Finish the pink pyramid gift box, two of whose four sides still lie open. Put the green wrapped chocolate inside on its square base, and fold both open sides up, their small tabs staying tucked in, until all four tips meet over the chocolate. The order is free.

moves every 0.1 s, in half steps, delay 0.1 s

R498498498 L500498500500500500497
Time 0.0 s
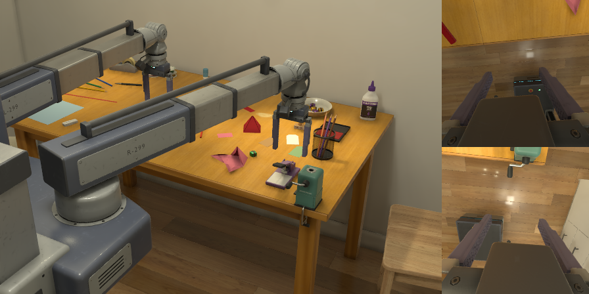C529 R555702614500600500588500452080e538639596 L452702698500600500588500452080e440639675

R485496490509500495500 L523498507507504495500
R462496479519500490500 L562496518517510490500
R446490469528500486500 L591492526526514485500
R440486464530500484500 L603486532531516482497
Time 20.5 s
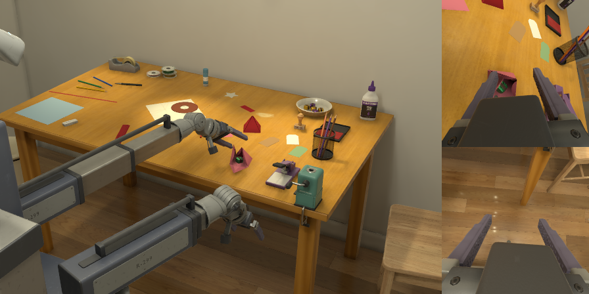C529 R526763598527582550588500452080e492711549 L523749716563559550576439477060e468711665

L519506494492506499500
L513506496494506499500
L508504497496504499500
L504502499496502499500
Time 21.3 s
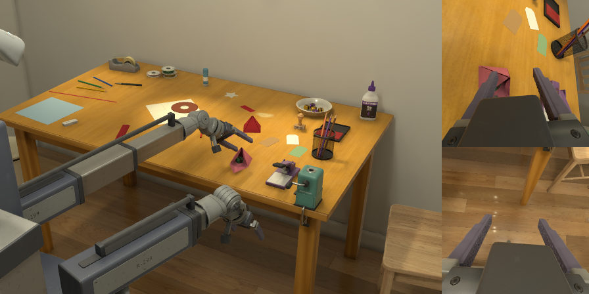C529 R526763598527582550588500452080e492711549 L527750715565562543575437478060e470711668

L484498502504506503500
L469500502505512505500
L466504496511520509500
L477506489514526514500
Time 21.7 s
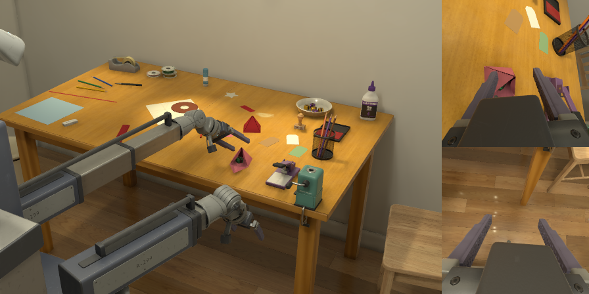C529 R526763598527582550588500452080e492711549 L522751715566563541575441470060e466711669

L486508484516532516500
L488508484518534516500
L490508485518534514500
L490508485516534514500
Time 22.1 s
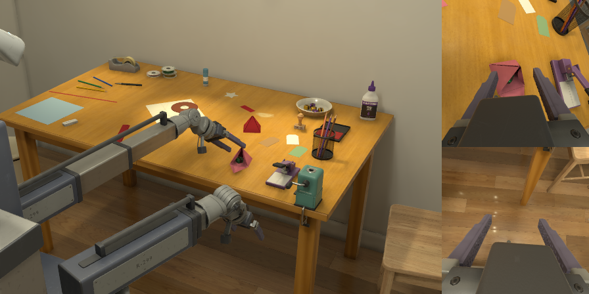C529 R526763598527582550588500452080e492711549 L520753712567566534571455446060e463711670

L490508485516534514500
L488508486518534514500
L490506485519534513500
L490508485519534513500
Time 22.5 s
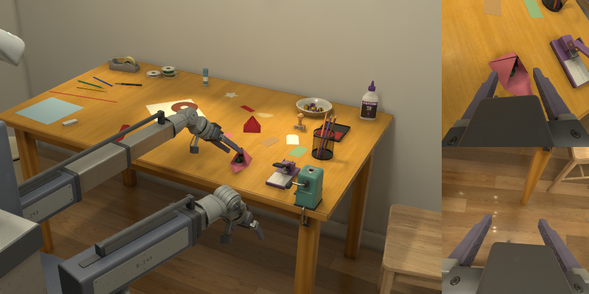C529 R526763598527582550588500452080e492711549 L518755709568569526560469426060e461711672

L490508485517534512500
L490508485519534511500
L490506485519534511500
L490506485519536511500
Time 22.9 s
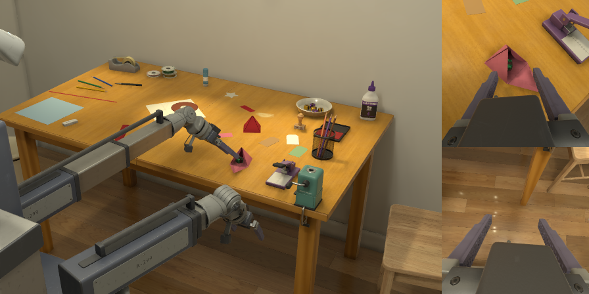C529 R526763598527582550588500452080e492711549 L516756706567572519542484411060e460711673

L490508485517536510500
L492508485517536510500
L494506483517534508500
L496506481519534509500
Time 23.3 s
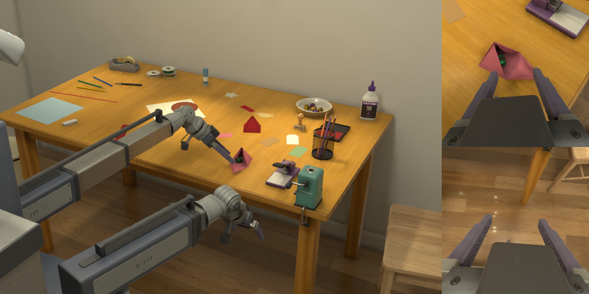C529 R526763598527582550588500452080e492711549 L515758703566575511519498402060e460711675

L501506478519536509500
L505506474517536506500
L510506473517536506500
L514506472517536506500
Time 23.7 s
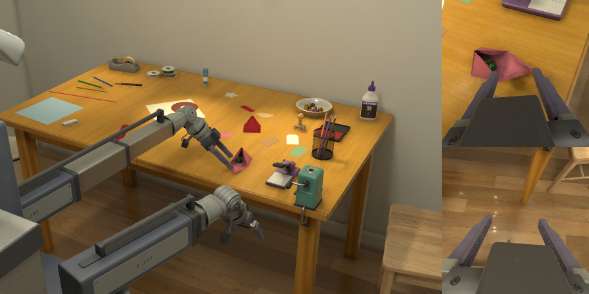C529 R526763598527582550588500452080e492711549 L516760698563577504494511401060e462711674

L518506470517534506500
L520506470516534504500
L513502479510522503500
hold
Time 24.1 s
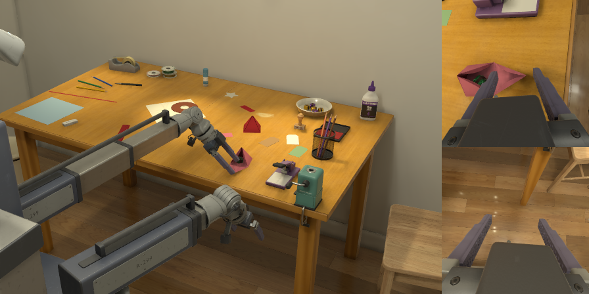C529 R526763598527582550588500452080e492711549 L519761693561579499472520406060e466711673

hold
hold
L499504504501498504500
L501508506503498508500
L503510508503498508500
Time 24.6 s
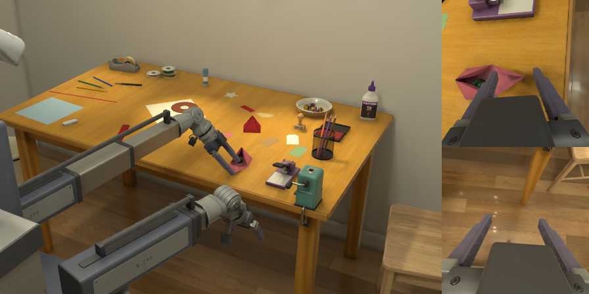C529 R526763598527582550588500452080e492711549 L519762693559581500472521406060e468711673

L503508508503498506500
L503506508503500504500
L503502506504500503500
L501500506
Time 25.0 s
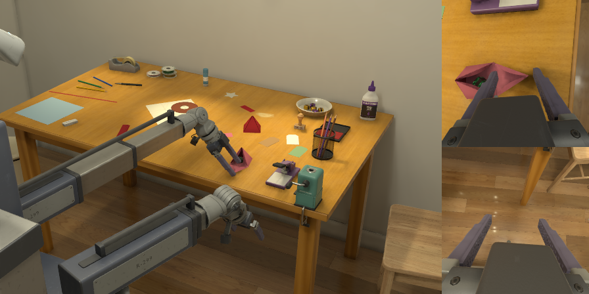C529 R526763598527582550588500452080e492711549 L520764695555583502471521407060e470711673

L501498506504500501500
L501496508506500499500
L501494506506500497500
L499494506508500497500
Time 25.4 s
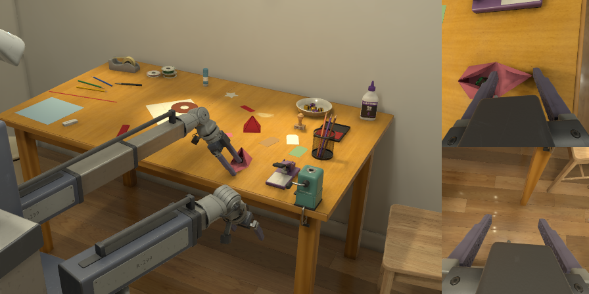C529 R526763598527582550588500452080e492711549 L520763696555583505471524407060e470711673

L499492506510500497500
L501492504513500496500
L501490504513500496500
L501488504515500494500
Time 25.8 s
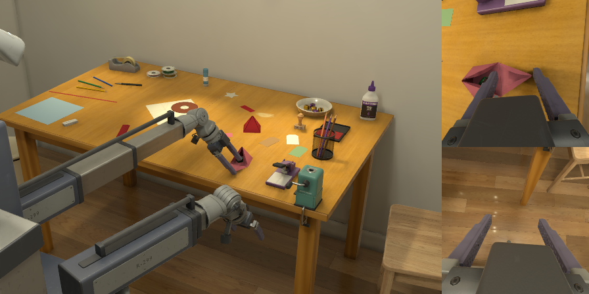C529 R526763598527582550588500452080e492711549 L521762697557581510472531409060e469711670

L501486504517500494500
L499484504519498494500
L499482504519500494500
L499480504519500492500
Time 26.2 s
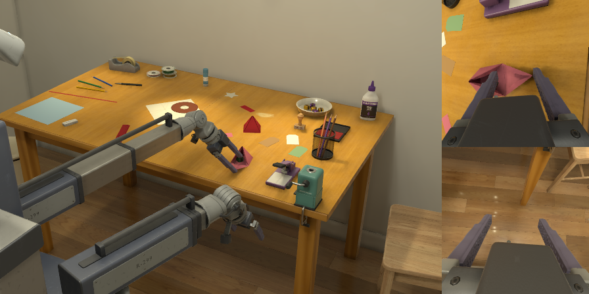C529 R526763598527582550588500452080e492711549 L521760698560577520474543414060e467711665

L501478504519500492500
L501478506521500493500
L503476506521500493500
L503474506521500493500
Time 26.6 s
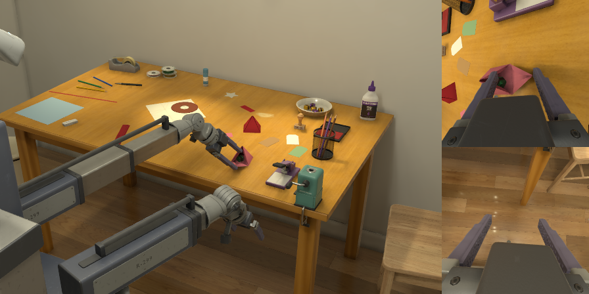C529 R526763598527582550588500452080e492711549 L521756699563571530475555421060e466711660

L503474508521500493500
L501474510519500494500
L502476512517500494500
L504478519515500496500
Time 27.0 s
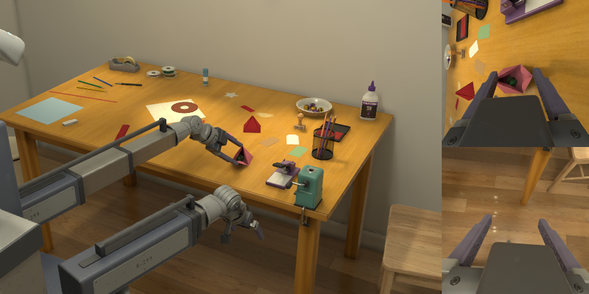C529 R526763598527582550588500452080e492711549 L522751701566564539478567429060e464711657

L507482525513500496500
L510484534510500497500
L511486536508498497500
L509490536
